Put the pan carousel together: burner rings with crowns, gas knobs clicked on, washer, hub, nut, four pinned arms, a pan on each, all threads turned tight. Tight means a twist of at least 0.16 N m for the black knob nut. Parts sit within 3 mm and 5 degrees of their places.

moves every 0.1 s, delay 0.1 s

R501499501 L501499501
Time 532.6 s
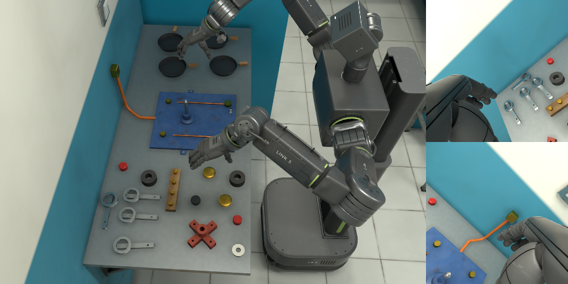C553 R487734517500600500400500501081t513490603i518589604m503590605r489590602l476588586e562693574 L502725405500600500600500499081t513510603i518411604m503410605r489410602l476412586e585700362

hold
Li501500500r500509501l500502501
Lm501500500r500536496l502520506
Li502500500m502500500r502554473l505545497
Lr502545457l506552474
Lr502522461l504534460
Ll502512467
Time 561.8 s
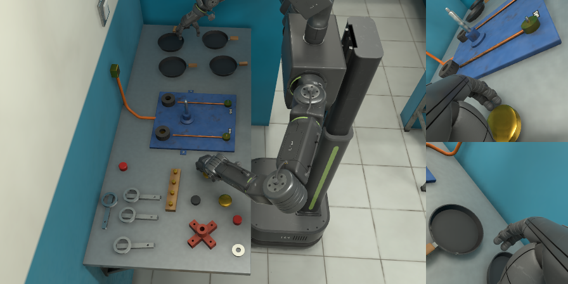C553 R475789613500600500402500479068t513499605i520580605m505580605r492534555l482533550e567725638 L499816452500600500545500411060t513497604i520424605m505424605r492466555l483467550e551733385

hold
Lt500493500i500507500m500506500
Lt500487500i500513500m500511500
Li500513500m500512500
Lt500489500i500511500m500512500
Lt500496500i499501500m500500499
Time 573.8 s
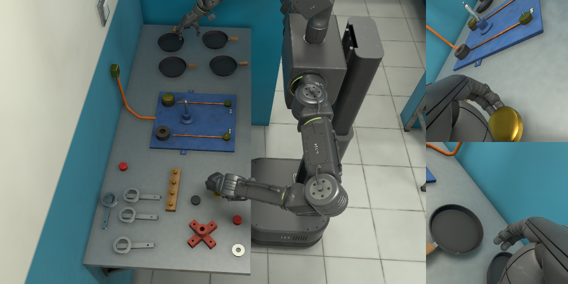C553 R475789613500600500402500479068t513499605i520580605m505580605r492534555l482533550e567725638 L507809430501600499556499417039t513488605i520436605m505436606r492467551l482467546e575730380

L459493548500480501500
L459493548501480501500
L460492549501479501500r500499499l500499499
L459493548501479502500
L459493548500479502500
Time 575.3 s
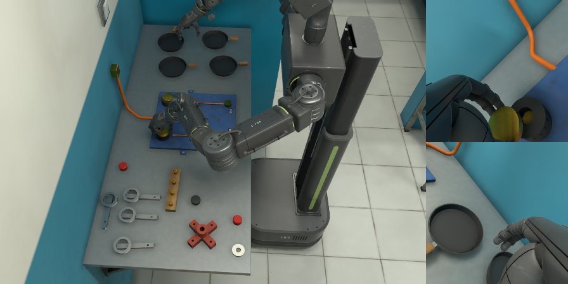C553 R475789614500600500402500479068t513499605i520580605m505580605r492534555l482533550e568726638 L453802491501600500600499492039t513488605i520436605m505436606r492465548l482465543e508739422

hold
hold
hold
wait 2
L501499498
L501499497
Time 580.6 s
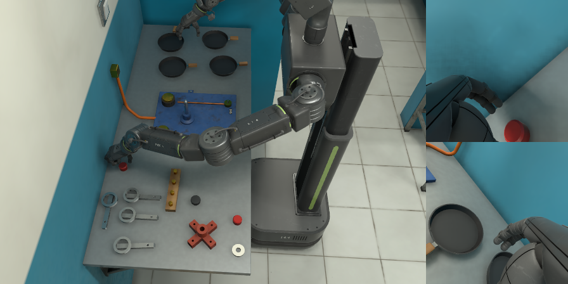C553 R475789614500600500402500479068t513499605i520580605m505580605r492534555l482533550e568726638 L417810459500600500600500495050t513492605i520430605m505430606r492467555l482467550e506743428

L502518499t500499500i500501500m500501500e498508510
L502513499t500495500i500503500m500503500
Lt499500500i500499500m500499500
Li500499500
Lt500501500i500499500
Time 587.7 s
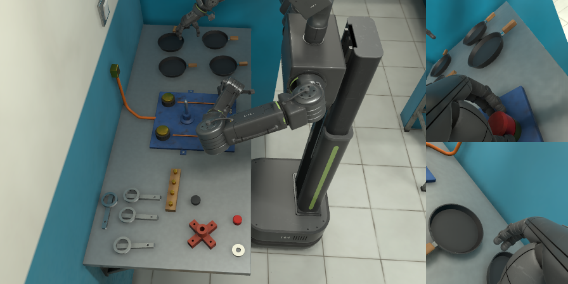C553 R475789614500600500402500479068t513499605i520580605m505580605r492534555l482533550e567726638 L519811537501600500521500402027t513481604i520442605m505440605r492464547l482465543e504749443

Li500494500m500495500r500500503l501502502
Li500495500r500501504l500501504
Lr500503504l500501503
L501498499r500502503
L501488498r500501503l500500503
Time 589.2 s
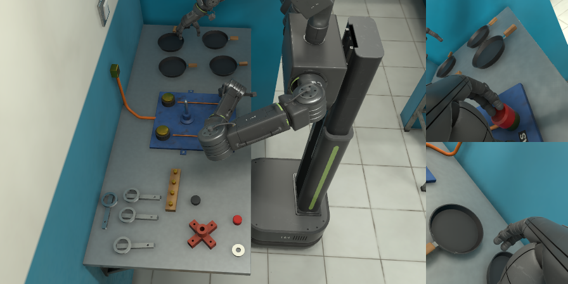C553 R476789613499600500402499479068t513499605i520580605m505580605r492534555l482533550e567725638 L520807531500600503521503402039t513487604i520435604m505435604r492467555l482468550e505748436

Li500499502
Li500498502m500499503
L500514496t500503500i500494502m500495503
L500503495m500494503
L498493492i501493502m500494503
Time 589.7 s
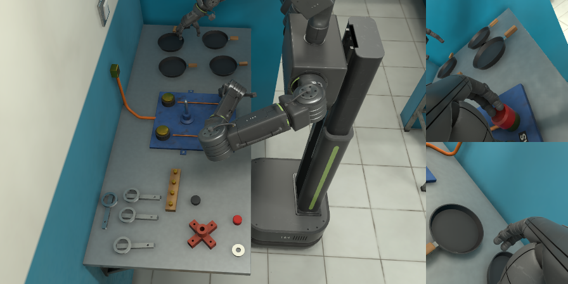C553 R475789613499600500402499479068t513499605i520580605m505580605r492534555l482533550e567726638 L520807531500600504521504402041t513488604i520435605m505434604r492467555l482468550e505748436

L494489483i501494501m500495502
L490488472i500498500m499497501
L487492457i500502499m500501499e511475460
L484497445m500502499
L482500439
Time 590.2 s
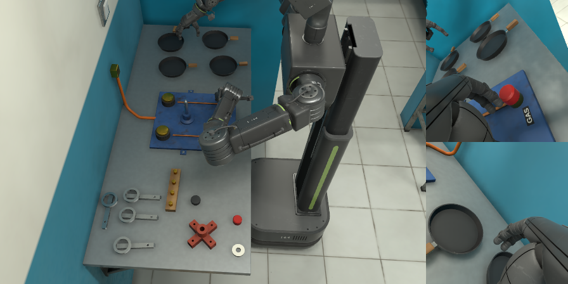C553 R475789614500600500402500479068t513499605i520580605m505580605r492534555l482533550e568726638 L515804520500600500521500402047t513490604i520430606m505429606r492467555l482468550e506741427

L483501437m500501499
L486501437
L489501436
L491501435
L493501435e551491458
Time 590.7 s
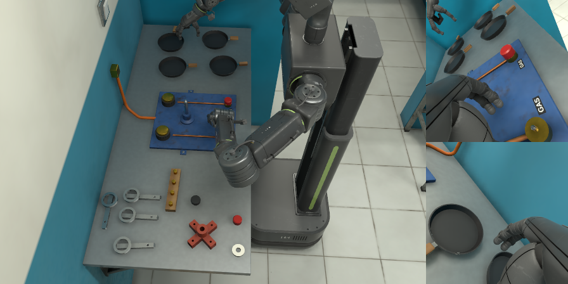C553 R475789614500600500402500479068t513499605i520580605m505580605r492534555l482533550e568725638 L509804492500600501521500402046t513490604i520431605m505431605r492467555l482468550e521731403

L496501435e556500462
L500502434e561504465
L503502434e563506471
L505501434
L508501434
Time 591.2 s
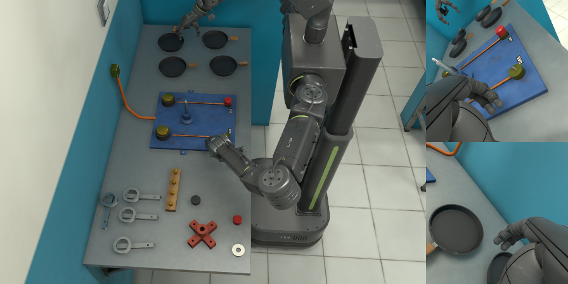C553 R475789613500600500402500479068t513499605i520580605m505580605r492534555l482533550e567726638 L508805463500600501522501402046t513490604i520431605m505431605r492467555l482468550e547730386

L510501435
L513502436
L516502436
L519501436
L521501437e544503502
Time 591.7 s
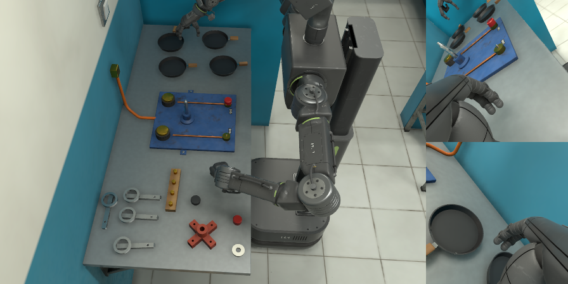C553 R475789613500600500402500479068t513499605i520580605m505580605r492534555l482533550e567726638 L513805434500600501522501402046t513490604i520431605m505431605r492467555l482468550e573730381

L524501438
L525501441
L523501449
L519501460
L512501476
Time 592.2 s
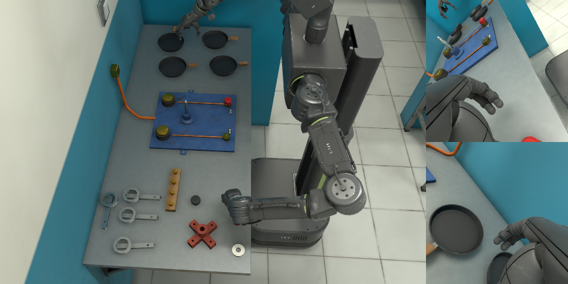C553 R475789613500600500402500479068t513499605i520580605m505580605r492534555l482533550e567725638 L523806409500600501522501402046t513490604i520431605m505431605r492467555l482468550e591731382

L506500489
hold
hold
hold
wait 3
L500500501
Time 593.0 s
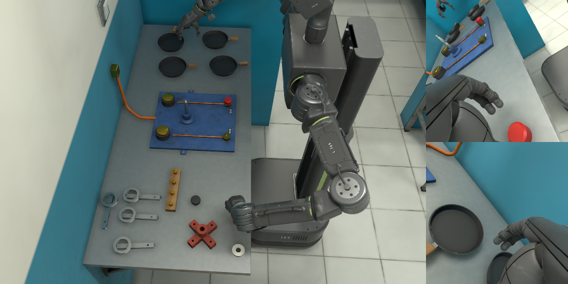C553 R475789613500600500402500479068t513499605i520580605m505580605r492534555l482533550e567725638 L525806404501600500521500402046t513490604i520431605m505431605r492467555l482468550e593731383

hold
hold
L501500500
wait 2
L500507500
L500515499
L500522499500501501500
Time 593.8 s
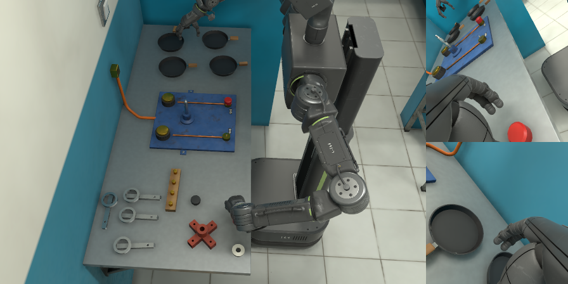C553 R475789613500600500402500479068t513499605i520580605m505580605r492534555l482533550e567725638 L525807405501600500521500402046t513490604i520431605m505431605r492467555l482468550e593731382

L500523499
L500520500
L501516500499500500500
L501510500
hold
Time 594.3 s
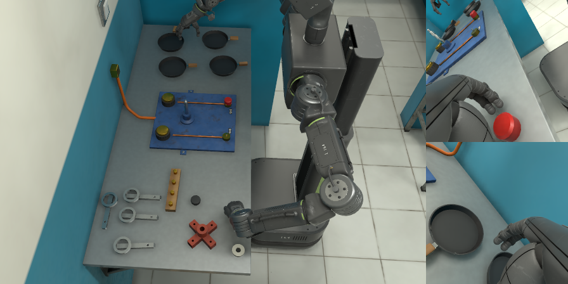C553 R475789613500600500402500479068t513499605i520580605m505580605r492534555l482533550e567725638 L524816404500600500520500402046t513490604i520431605m505431605r492467555l482468550e587731381

hold
hold
Lt500497500i500503500m500503500
Lt500492500i500509500m500508500
Lt500488500i500512500m500512500
Lt500489500i500512500m500512500
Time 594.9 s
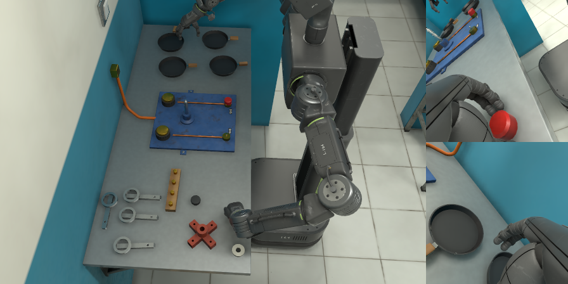C553 R475789613500600500402500479068t513499605i520580605m505580605r492534555l482533550e567725638 L524817404500600500521500402037t513486604i520436605m505436605r492467555l482468550e587731381

Lt500499500i499501500m500501500
Lt501491498i499504499m500503499r500499499l500499499
Lt502480494i498508497m500507496r500500497l500500498
Lt502475491i499512496m500512495
L501497501t502477492l500500498
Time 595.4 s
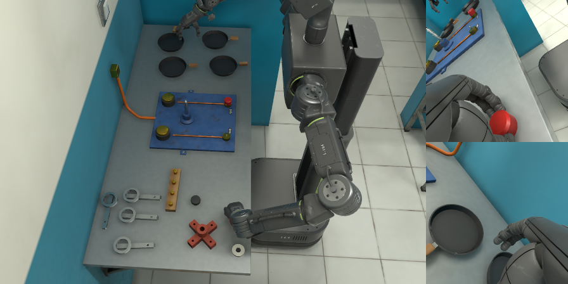C553 R475789613500600500402500479068t513499605i520580605m505580605r492534555l482533550e567725638 L524817404500600500521500402024t513479604i520442605m505442605r492466554l482467549e587731381

L500488504t501480494i499512497m500511497r500500498l501500498
L500479509500501500500t501484496i498510498m499509498r500500498
L499479523500504500500r500500498l501500498
L497484539500507500500r500500498l500500498e496500499
L495490554500509500500m500508497r500500498
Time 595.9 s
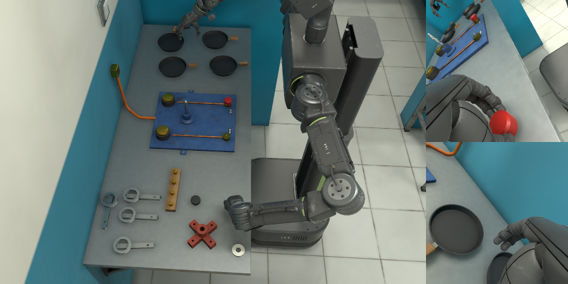C553 R475789613500600500402500479068t513499605i520580605m505580605r492534555l482533550e567725638 L524811409500600499518499402024t513479604i520443605m505443605r492467551l483467546e589731382

L494493562501510500500
L494493566501511500500t501481494r500499498l500499499
L494493567501511501500t501478493i499511497m500509497l500499499
L494493567501512501500t502476491i499512496m500510496
L494493567501511500500t502475491i499513496m500511496r499499499l500499499
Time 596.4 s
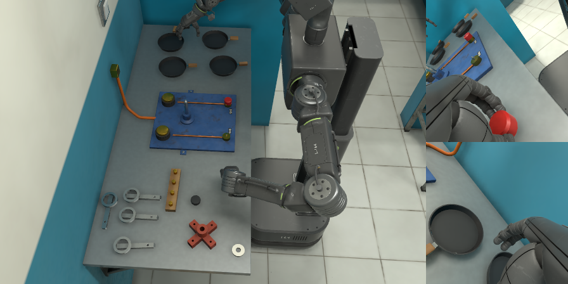C553 R475789613500600500402500479068t513499605i520580605m505580605r492534555l482533550e567726638 L521808437500600499502499400024t513479604i520443605m505443605r492466548l482466544e577731380

L494493567501511500500e434499510
L494493568501511500500
L494493567501511501500
L495494567501512500500
L494494567501511500500e428497539
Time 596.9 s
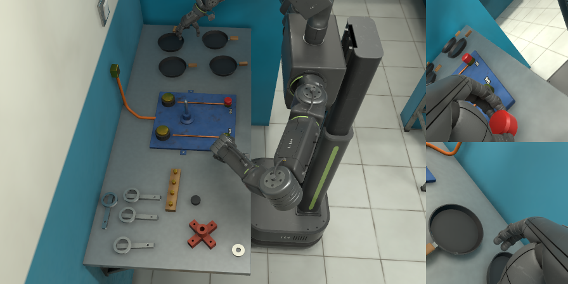C553 R475789613500600500402500479068t513499605i520580605m505580605r492534555l482533550e567726638 L517805467500600499484499401023t513479604i520443605m505443605r491465548l482465543e548730386

L494494566501511500500
L495494557500509501500
L497495546501508501500
L498497527
L500498512501502500500
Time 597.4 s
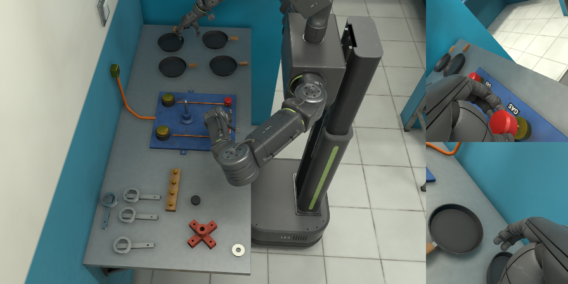C553 R475789614500600500402500479068t513499605i520580605m505580605r492534555l482533550e567725638 L515803493500600499470499405023t513479604i520443605m505443605r491465548l482465543e521730403

Lt502479493i498511497m500510496r500499499l500499499
Lt501483495i499509498m500508497
L500500499
L500501499r500499500
L502507496
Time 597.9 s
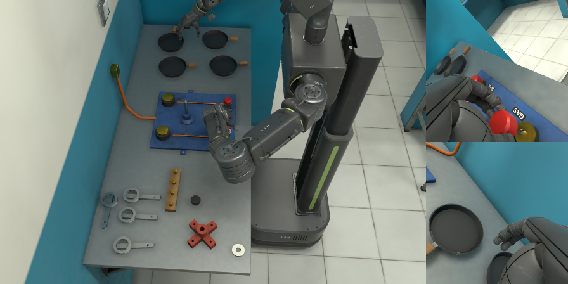C553 R475789613500600500402500479068t513499605i520580605m505580605r492534555l482533550e567725638 L515803494500600500469500405024t513479604i521442605m505442605r491464547l482464542e519730406

L504513492
L504516493
L503515496
L501514499
L501513499
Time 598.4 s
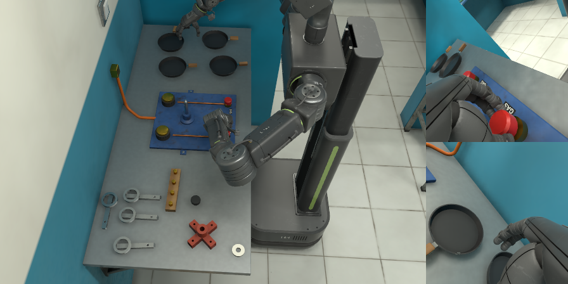C553 R475789613500600500402500479068t513499605i520580605m505580605r492534555l482533550e567725638 L515808492500600500469500405024t512479604i521443605m505442605r492464547l482464542e520733405

L500509499t502482495i498510497e498503502
Lt502483495e498500502
Lt502481494i498511497m500509497
Lt502478493i498512497m500510497
Lt502476492i498514496m500512496
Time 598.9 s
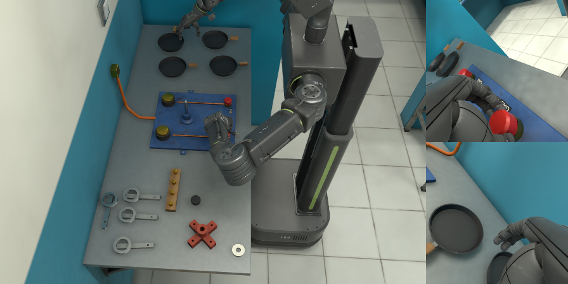C553 R475789614500600500402500479068t513499605i520580605m505580605r492534555l482533550e567725638 L515811493500600500469500405023t513479604i520442605m505442605r492464547l482464542e519734406

Lt502482494i498510497m500509497
Lt500494499i499504499m500503499
Lt500501500i500499500m500499500
Lt500502500i500499500m500499500
Lt500502500i500498500m500498500
Lt500502500i500498500m500498500
Lt500506500i500495500m500494500r500501501l500501501
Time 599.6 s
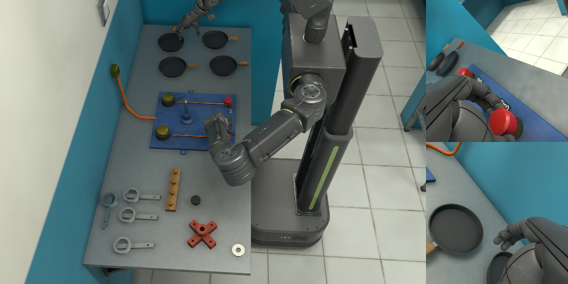C553 R475789614500600500402500479068t513499605i520580605m505580605r492534555l482533550e567725638 L515811492500600500469500405028t513481604i520440605m506440605r492464547l482464542e519734406

Li500494500r500500503l501503502
Li500496500r500501504l500501503
Lr500503504l501502504
L501498499r500502505l500500505
L501488498
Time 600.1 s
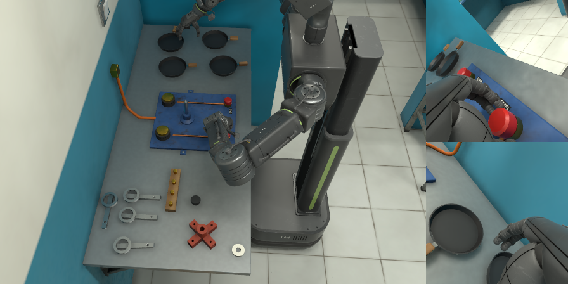C553 R475789613500600500402500479068t513499605i520580605m505580605r492534555l482533550e567725638 L515811492500600500469500405039t513486604i520434605m506434605r492466551l482467546e519734406

L500479496r500499503
L497482488r500500502l500500501
L495492480r500500501
L496503482
L498511489
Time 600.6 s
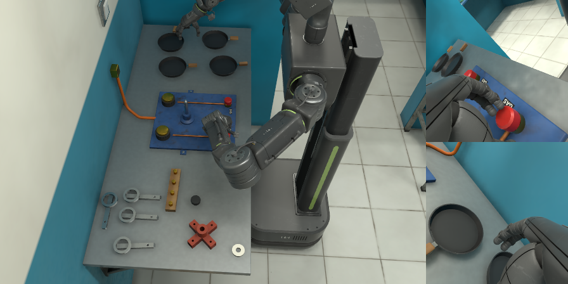C553 R475789614500600500402500479068t513499605i520580605m505580605r492534555l482533550e567725638 L514806488500600500469500405039t513486604i520434605m506434605r492466555l482467549e522732402

L500515496
L500518498i499501500e496506504
L500518498e495505505
Lm500499502e495504505
Li499499502
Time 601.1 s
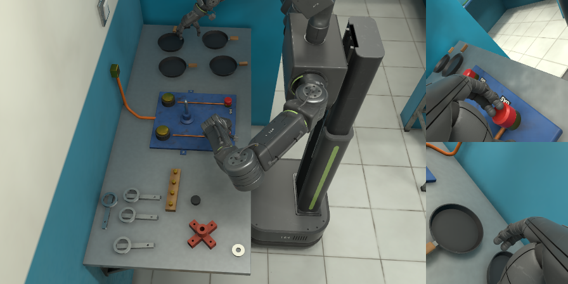C553 R476789614499600500402499479068t513499605i520580605m505580605r492534555l482533550e567725638 L514807487501600503469503405038t513486604i520435604m505436603r492466555l482467549e524733401

hold
Li499498503
L499514495t500504501i499495503m500493504
L499504494496499501500t500509500i499488502m500486503
L499493491496497501500t500508500i499486501m500485502
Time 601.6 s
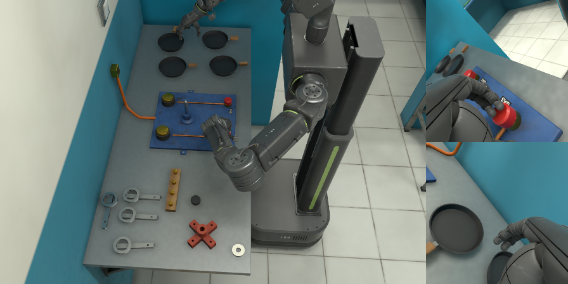C553 R476789614499600500402499479068t513499605i520580605m505580605r492534555l482533550e567725638 L514807487501600503469503405041t513488604i520435605m505435605r492466555l482467549e524733401

L501490481497493501500i499486500m500485501
L504489469498487501500i500495499m500489500
L507493453499481501500i501502499m500501499
L508498442499476501500i501505500m500506499
L508501435499474500500
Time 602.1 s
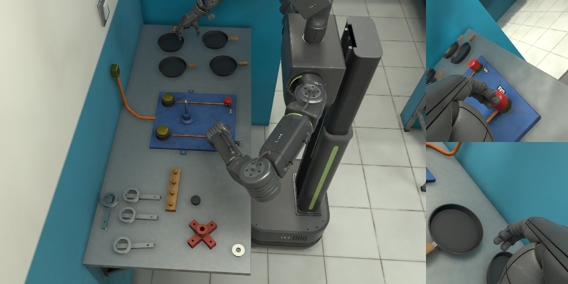C553 R475789614500600500402500479068t513499605i520580605m505580605r492534555l482533550e568726638 L515804474500600501486501401060t513495604i520424605m505421606r492466555l482467549e536731392

L507503434499473500500
L507503434499473500500
L507503434499473500500e580501491
L507503434500473500500
L507503434500473500500
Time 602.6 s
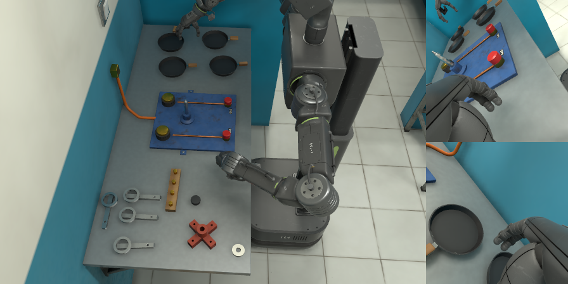C553 R475789613500600500402500479068t513499605i520580605m505580605r492534555l482533550e567725638 L518805445499600500528500404057t513495604i520426606m505426605r492466555l482467549e572730381

L507503433500473499500
L507503433499473499500e552502510
L507503433499472500500e544504512
L507502433499472500500e538503512
L507502433499472500500e530502511
